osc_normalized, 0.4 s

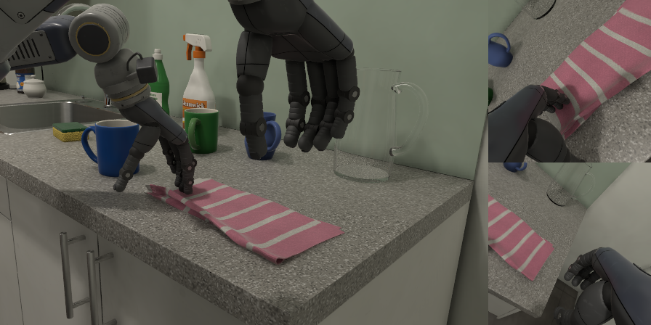R 438 -167 164, 0 0 -100, 100 0 0, 40, tips 15 19 124, 21 75 125, 4 74 125, -13 75 122, -28 77 109. L 512 125 29, -20 4 -98, -96 17 20, 96, tips 15 10 124, 21 -104 125, 4 -105 126, -12 -105 122, -28 -103 103. Camera 134 -397 245, 72 64 -27, 67 -74 4

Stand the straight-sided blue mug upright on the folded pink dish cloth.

[0.000, 0.000, 0.000, 0.000, 0.000, 0.000, 0.16, 0.000, 0.000, 0.000, 0.000, 0.000, 0.000, 0.000, 0.000, 0.000, 0.000, 0.000, 0.000, 0.000, 0.000, 0.000, -0.067, 0.104, 0.383, -0.011, -0.085, 0.066, -1.00, 0.000, 0.000, 0.000, 0.000, 0.000, 0.000, 0.000, 0.000, 0.000, 0.000, 0.000, 0.000, 0.000, 0.000, 0.000]
